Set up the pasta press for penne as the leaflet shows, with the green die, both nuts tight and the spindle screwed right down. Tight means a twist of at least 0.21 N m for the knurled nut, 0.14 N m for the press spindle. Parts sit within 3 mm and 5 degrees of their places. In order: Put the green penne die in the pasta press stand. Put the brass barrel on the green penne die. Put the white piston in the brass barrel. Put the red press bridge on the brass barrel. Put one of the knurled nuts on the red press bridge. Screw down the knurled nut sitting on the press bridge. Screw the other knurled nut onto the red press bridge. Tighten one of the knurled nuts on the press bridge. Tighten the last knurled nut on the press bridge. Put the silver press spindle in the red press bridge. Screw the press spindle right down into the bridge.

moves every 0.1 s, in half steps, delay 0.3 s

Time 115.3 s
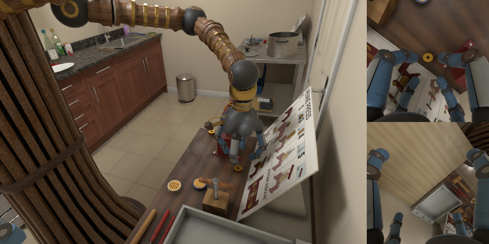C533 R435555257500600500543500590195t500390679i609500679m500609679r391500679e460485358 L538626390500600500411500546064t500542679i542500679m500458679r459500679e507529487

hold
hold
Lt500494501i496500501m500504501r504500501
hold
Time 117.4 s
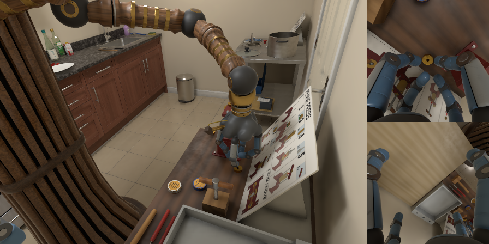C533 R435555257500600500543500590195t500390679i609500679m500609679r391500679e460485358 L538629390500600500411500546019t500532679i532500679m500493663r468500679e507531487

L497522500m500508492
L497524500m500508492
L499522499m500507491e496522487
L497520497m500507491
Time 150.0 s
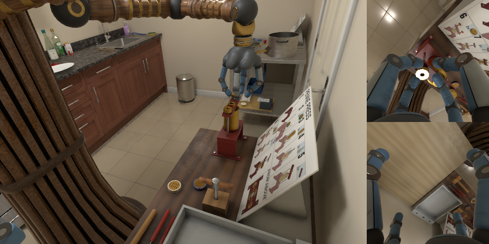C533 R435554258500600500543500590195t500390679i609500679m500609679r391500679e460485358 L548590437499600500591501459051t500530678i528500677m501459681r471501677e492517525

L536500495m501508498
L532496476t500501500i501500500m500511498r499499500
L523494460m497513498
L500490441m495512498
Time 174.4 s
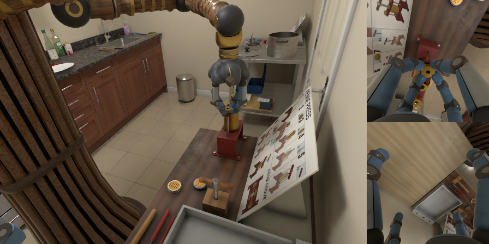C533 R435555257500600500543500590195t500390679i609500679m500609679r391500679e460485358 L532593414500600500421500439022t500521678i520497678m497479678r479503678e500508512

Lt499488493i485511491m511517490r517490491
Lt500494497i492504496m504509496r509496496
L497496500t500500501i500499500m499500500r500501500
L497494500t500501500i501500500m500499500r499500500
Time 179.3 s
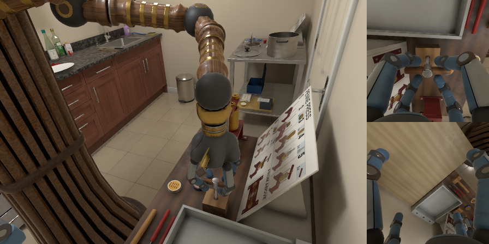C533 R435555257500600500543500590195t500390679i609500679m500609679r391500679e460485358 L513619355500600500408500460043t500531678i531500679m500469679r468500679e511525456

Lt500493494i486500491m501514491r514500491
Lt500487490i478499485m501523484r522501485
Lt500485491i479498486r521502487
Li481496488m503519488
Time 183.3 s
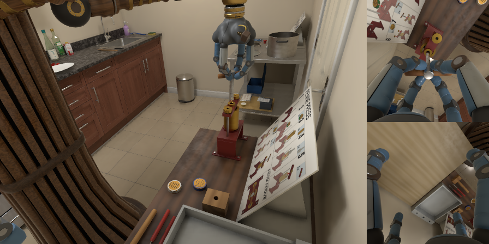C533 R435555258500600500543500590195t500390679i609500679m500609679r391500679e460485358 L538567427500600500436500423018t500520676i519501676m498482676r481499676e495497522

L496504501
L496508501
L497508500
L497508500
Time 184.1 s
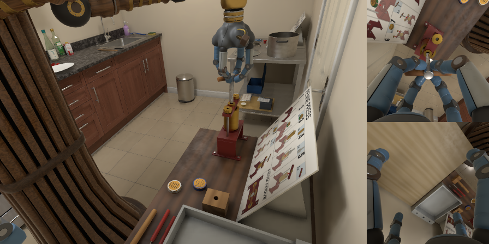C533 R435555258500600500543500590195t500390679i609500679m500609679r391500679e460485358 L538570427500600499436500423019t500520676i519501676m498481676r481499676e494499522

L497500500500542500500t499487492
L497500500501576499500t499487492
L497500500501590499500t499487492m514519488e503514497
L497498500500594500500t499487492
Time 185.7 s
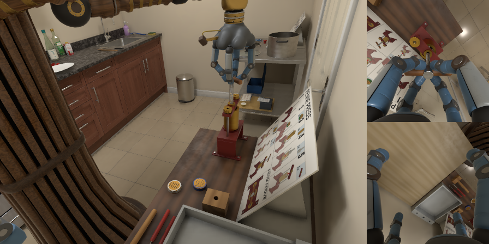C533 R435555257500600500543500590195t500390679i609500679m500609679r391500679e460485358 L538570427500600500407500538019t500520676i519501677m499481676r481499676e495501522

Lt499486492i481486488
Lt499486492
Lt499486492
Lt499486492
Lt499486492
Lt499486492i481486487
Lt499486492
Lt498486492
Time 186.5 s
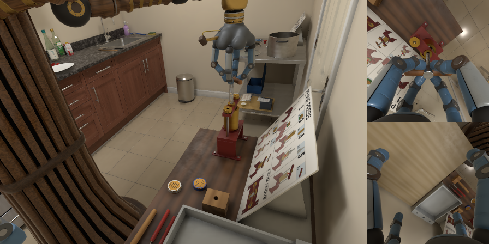C533 R435555257500600500543500590195t500390679i609500679m500609679r391500679e460485358 L538570427500600500407500538019t500520676i519501677m499481677r481499676e495501522

Lt498486492i481486488
Lt498486492
Lt498486492
Lt498486492
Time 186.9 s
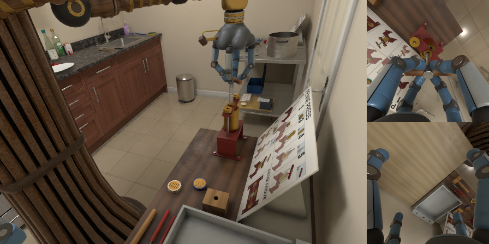C533 R435555257500600500543500590195t500390679i609500679m500609679r391500679e460485358 L538570427500600500407500538019t500520676i519501676m499481677r481499676e495501522

Lt500506499i505500500m500495500r495500500
hold
Lt500516506i509500504m500491504
Lt500516505i511499504m501489504r495501499
L499500499t500516505i511499504m500489504r495500500
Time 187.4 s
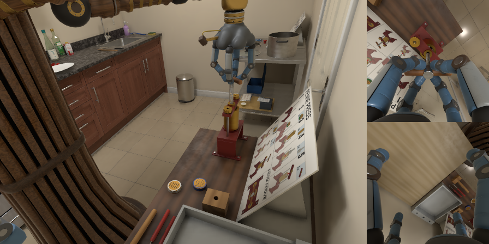C533 R435555257500600500543500590195t500390679i609500679m500609679r391500679e460485358 L538570427500600500407500538023t500522676i521501677m498479676r479498676e495501522

Lt500517504i511499504m501489504r495501500
Lt500517503i511499503m501489503r492501502
Lt500517503i511500503m501489503r492501503
Lt500517502i511500503m501489503r494501503
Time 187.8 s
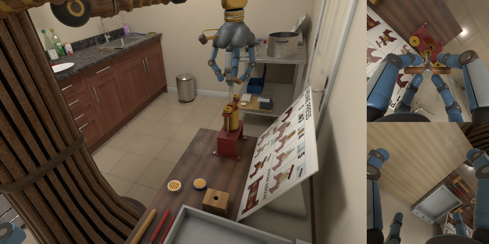C533 R435555258500600500543500590195t500390679i609500679m500609679r391500679e460485358 L538570427500600500407500537054t500541681i533501681m499467681r473499675e495500522

Lt500517501i511500503m500489503
Lt500518500i512500502m500489502
Lt500518499i512500502m500488502
Lt500518498i512500501m500488501
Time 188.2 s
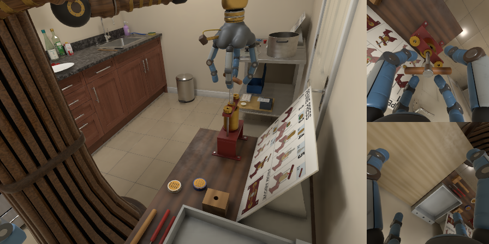C533 R435555257500600500543500590195t500390679i609500679m500609679r391500679e460485358 L538570427500600500407500537089t500563685i546500685m500454685r465500679e495501522

Lt500518497i512500501m500488501
Lt500517496i512500500m500488500
L495496497t500517496i511500500m500488500
Lt500513497i510500500m500489500
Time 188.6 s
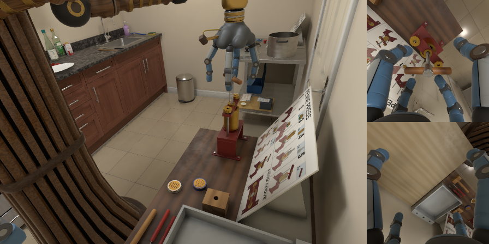C533 R435555257500600500543500590195t500390679i609500679m500609679r391500679e460485358 L538570427500600500407500537126t500586684i560500687m500440687r465500679e495501522

Lt500509498i509500499m500490499
Lt500507498i508500499m500492499
Li507500499m500493499
Li508500498m500492498
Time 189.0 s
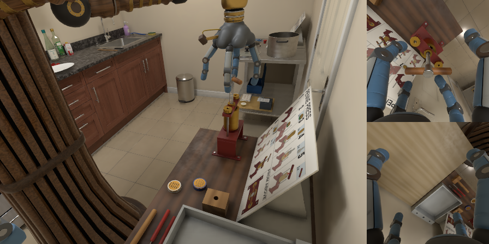C533 R435555257500600500543500590195t500390679i609500679m500609679r391500679e460485358 L538569427500600500407500537157t500605680i572500687m500428687r465500679e495500522

L505496493i507500498m500492498
L516494485i507500498m500493498
L521494470i509500498m500492498
L518496454i509500498m500491498
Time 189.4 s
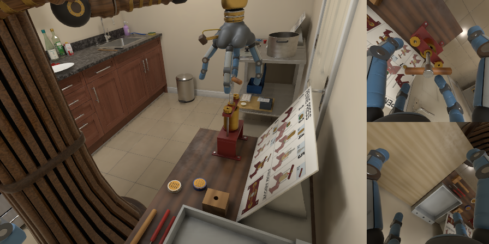C533 R435555258500600500543500590195t500390679i609500679m500609679r391500679e460485358 L538569427500600500407500537174t500611678i582500686m500417686r465500679e495500522

L502496442i509500498m500491498
L478498436i508500498m500492498
L452498452i507500497m500493497
L432498475i507500497m500494497r501500500
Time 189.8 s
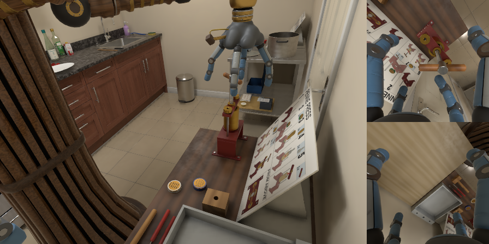C533 R435555257500600500543500590195t500390679i609500679m500609679r391500679e460485358 L543569419499600500407499537184t500611678i592500683m500408683r465500679e499500515

L430498506i507500497m500493497r504501499e490512522
L440500538r505504498
L464502562t500499500r503507499
L495500569r500508500
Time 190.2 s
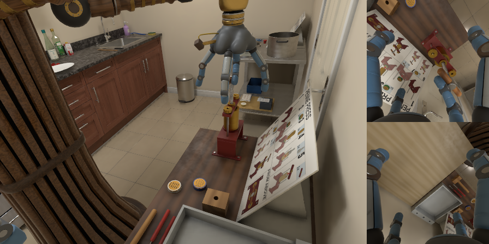C533 R435555257500600500543500590195t500390679i609500679m500609679r391500679e460485358 L532569410500600500407500538192t500611678i600500680m500399680r465497679e502499510

L528500558t500499500r495506502
L552500540t500499500r490501503
L563500508r489495504
L562500477r490492503
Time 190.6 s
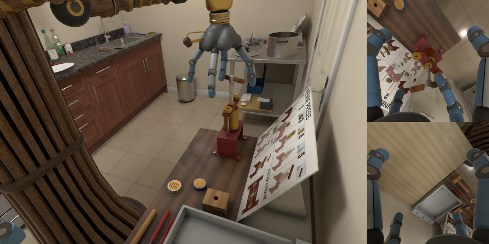C533 R435554258500600500543500590195t500390679i609500679m500609679r391500679e460485358 L528569424501600500407501537195t500611678i604500679m500395679r470505677e495500521

L544500450
L517498432r500492499
L481498434r509493497
L452498446r511495496
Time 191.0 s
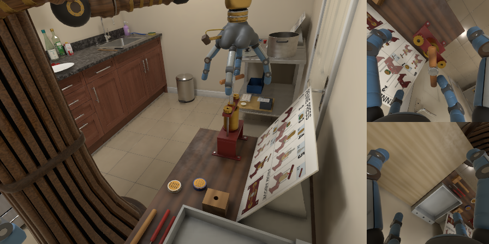C533 R435555258500600500543500590195t500390679i609500679m500609679r391500679e460485358 L540570425499600500407499537194t500610678i604500679m500395679r460503681e496501520

L436498474r511501496
L428498503t500499500r510508496e492514518
L439500533r509508497e479514543
L461500559r504508500
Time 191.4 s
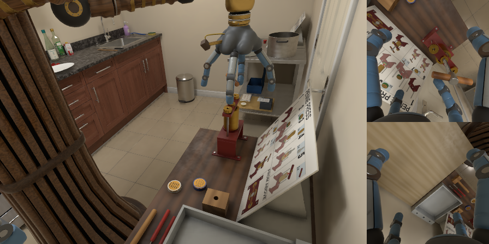C533 R435555257500600500543500590195t500390679i609500679m500609679r391500679e460485358 L537570411500600500407500537194t500609678i604500679m500395679r464493679e502500509

L495500566r498508502
L523500562t500501500r492506503
L549502540r490503504
L564500512t500501500r489496504
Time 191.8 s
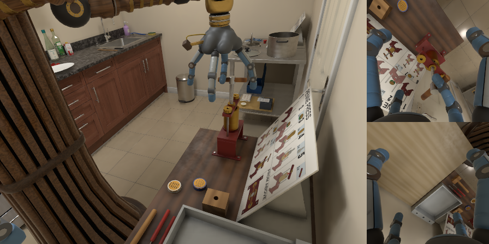C533 R435554258500600500543500590195t500390679i609500679m500609679r391500679e460485358 L526570419501600500407501537193t500608678i604500679m500395679r474501675e497501518

L561500478t500501500r489492504
L548500452r490492503
L518498436r495492500
L487498431r503493498
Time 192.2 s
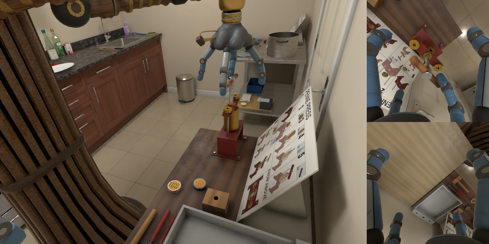C533 R435554258500600500543500590195t500390679i609500679m500609679r391500679e460485358 L538570426499600499407499537194t500610678i604500679m500395679r464505679e495501522

L463498444t500499500r510495497
L451498466r510498497
L453498486r508500498
L463498498t500499500r505500498
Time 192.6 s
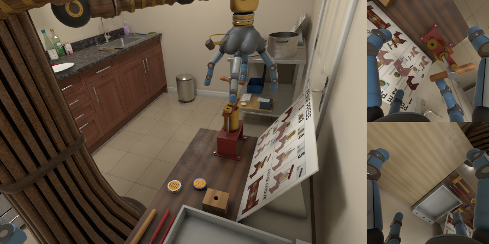C533 R435555257500600500543500590195t500390679i609500679m500609679r391500679e460485358 L541571413499600500407499537195t500610678i604500679m500395679r457495681e501501511

L477498502r505499498
Lr505499498
hold
Lt500501500
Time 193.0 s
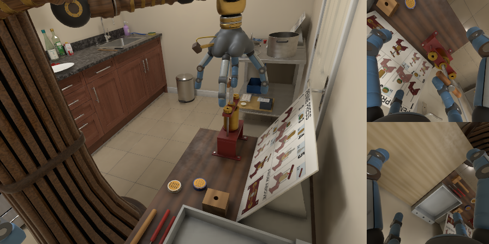C533 R435554258500600500543500590195t500390679i609500679m500609679r391500679e460485358 L533571410500600500407500537194t500609678i604500679m500395679r466493678e502501510

hold
L487498504
L475498511e495510510
L469498525
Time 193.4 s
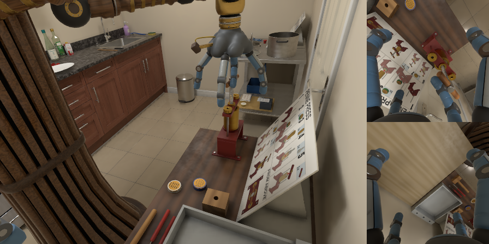C533 R435555257500600500543500590195t500390679i609500679m500609679r391500679e460485358 L532571410500600500407500537194t500609678i604500679m500395679r470492677e502501510

L469498541
L484500554
L506502564
L532502554
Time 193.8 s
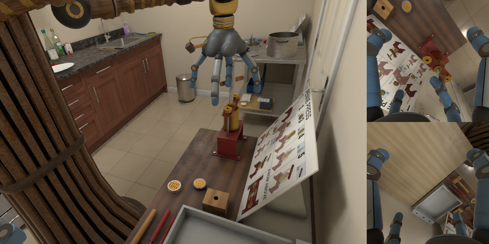C533 R435555257500600500543500590195t500390679i609500679m500609679r391500679e460486358 L527571414500600500407500537194t500609678i604500679m500395679r472491676e500502514

L555500534
L564500502
L560500471r497498501
L538500447
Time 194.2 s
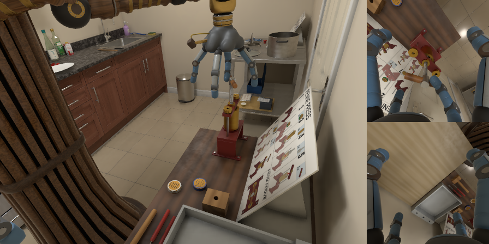C533 R435554258500600500543500590195t500390679i609500679m500609679r391500679e460486358 L531571426500600499407500537194t500609678i604500679m500395679r473494675e494502524

L512498433
L481498434
L455498447
L436498474
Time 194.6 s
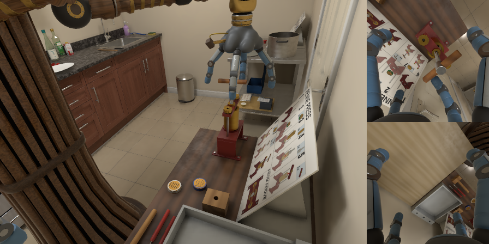C533 R435555257499600500543500590195t500390679i609500679m500609679r391500679e460486358 L543572420499600500407499537194t500609678i604500679m500395679r469493677e498502516

L429498502e494512514
L440498532
L459500556
L488500564
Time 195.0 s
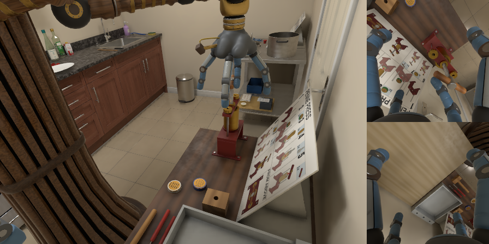C533 R435555257500600500543500590195t500390679i609500679m500609679r391500679e460485358 L533572411500600500407500537194t500609678i604500679m500395679r469491677e502501510

L518502562
L544502544
L563500519
L564500488
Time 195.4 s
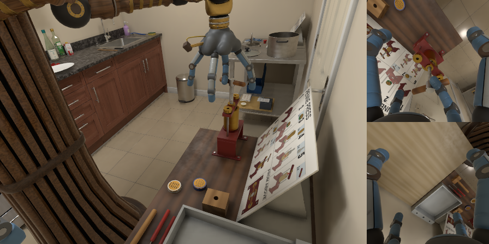C533 R435554258500600500543500590195t500390679i609500679m500609679r391500679e460485358 L527572422501600500407501538194t500609678i604500679m500395679r473491675e496502521

L553500460
L526498439
L497496430
L465498440
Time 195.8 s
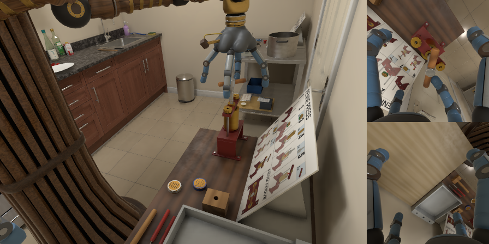C533 R435555258500600500543500590195t500390679i609500679m500609679r391500679e460486358 L540573425499600500407499537194t500609678i604500679m500395679r470494677e496503521

L443498457
L433498488
L432500518e487514528
L448500544e478516544
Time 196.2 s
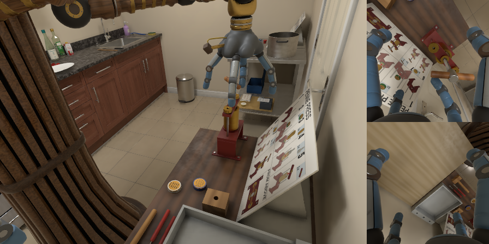C533 R435555257500600500543500590195t500390679i609500679m500609679r391500679e460485358 L538573411500600500407499537194t500609678i604500679m500395679r469492677e502502510

L471500561e470508554
L502502562
L531502556
L550500535
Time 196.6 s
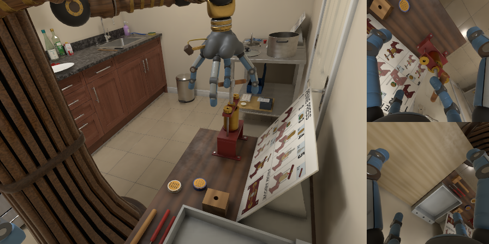C533 R435554258500600500543500590195t500390679i609500679m500609679r391500679e460485358 L527573417501600500407501537194t500609678i604500679m500395679r472490676e499503516

L558500510
L550500487
L537498475
L524496470
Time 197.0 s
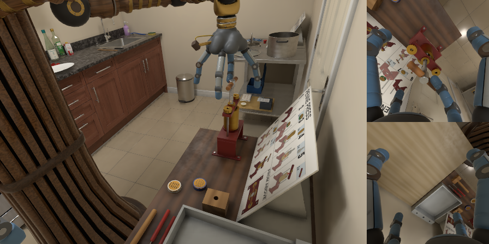C533 R435554258500600500543500590195t500390679i609500679m500609679r391500679e460485358 L533573427500600499407500537194t500609678i604500679m500395679r472494676e494503524

L516498470
L510498472
L506498476
L502500482r505492498
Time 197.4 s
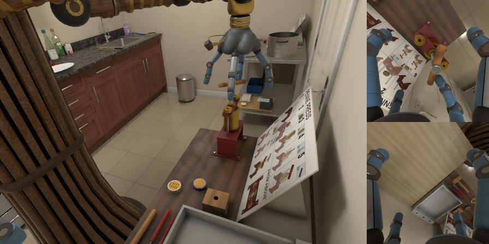C533 R435555258500600500543500590195t500390679i609500679m500609679r391500679e460485358 L542573423499600500407499537194t500609678i604500679m500395679r465501678e497503518

Lr507491498
hold
hold
L494500503t500495501i493500500m500508500r497489501
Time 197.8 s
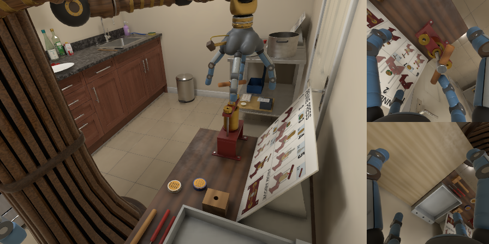C533 R435554258500600500543500590195t500390679i609500679m500609679r391500679e460485358 L543573421499600501407499536194t500609678i604500679m500395679r459506680e499502515

L489500518t500486501i491500500m500510500r438492497
L480500526i492500500r429494493
L473496527r448500493
L481486517r489501497
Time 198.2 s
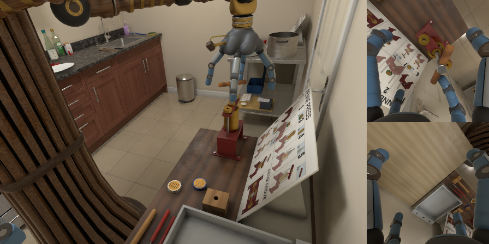C533 R435555257500600500543500590195t500390679i609500679m500609679r391500679e460485358 L543573421500600501407499536191t500608678i603500679m500397679r458505680e499502515

L490472507r508501502
L496452498
L496434496r506500501
L489416494
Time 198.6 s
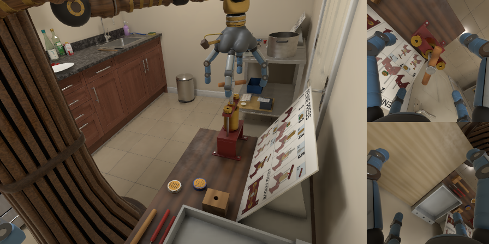C533 R435554258500600500543500590195t500390679i609500679m500609679r391500679e460485358 L539572426500600500407500537170t500595679i595500679m500405679r397500677e496502521

L479404495e500458492
L458410492
L437426487
L423456483
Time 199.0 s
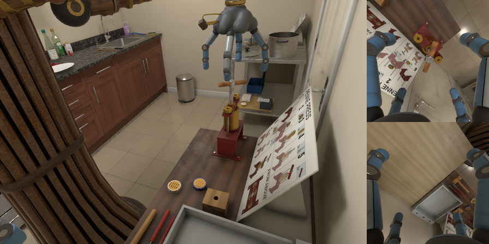C533 R435555257499600500543500590195t500390679i609500679m500609679r391500679e460485358 L538556426500600500407500537170t500595679i595500679m500405679r405500679e495494521

L417484483
L430496485
L444498488
L462500491
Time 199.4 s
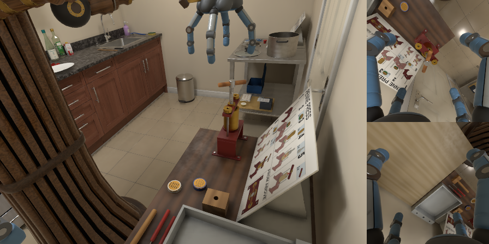C533 R435554258500600500543500590195t500390679i609500679m500609679r391500679e460485358 L527543423501600500407501537170t500595679i595500679m500405679r405500679e493486522

L479500495
hold
L494500500
hold
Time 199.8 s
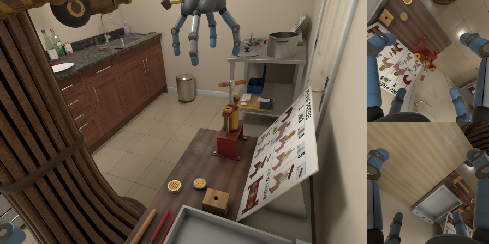C533 R435555257500600500543500590195t500390679i609500679m500609679r391500679e460485358 L514543421501600500407501537170t500595679i595500679m500405679r405500679e493485522

hold
hold
hold
hold
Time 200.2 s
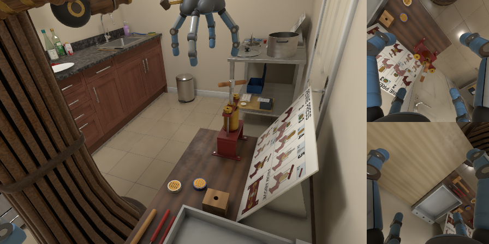C533 R435555258500600500543500590195t500390679i609500679m500609679r391500679e460485358 L514543421500600500407500537170t500595679i595500679m500405679r405500679e493485522

hold
hold
hold
hold
